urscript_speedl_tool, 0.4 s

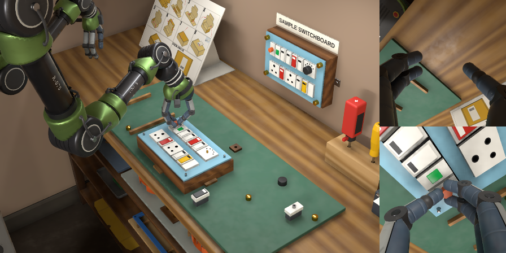R -91 922 1298, -10 100 0, -99 -10 -6, 0, tips 0 -7 143, 12 9 146, -12 9 146. L -379 840 1644, 0 100 0, 23 0 97, 56, tips 0 37 146, 12 -36 146, -12 -36 147. Base. Camera 1006, -3 59 81, 100 6 0

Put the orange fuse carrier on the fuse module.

speedl(in_tool([0.000, 0.000, -0.014, -0.01, 0.00, 0.00]), a=5) # right
rq_move(255) # right
set_thumb([0.000, -0.039, 0.023]) # right
set_index([0.000, 0.037, 0.017]) # right
set_middle([0.000, 0.035, 0.015]) # right
speedl(in_tool([0.000, 0.000, 0.000, 0.00, 0.00, 0.00]), a=5) # left
rq_move(141) # left
set_thumb([0.000, 0.000, 0.000]) # left
set_index([0.000, 0.000, 0.000]) # left
set_middle([0.000, 0.000, 0.000]) # left
set_base([0.000, 0.000, 0.000])
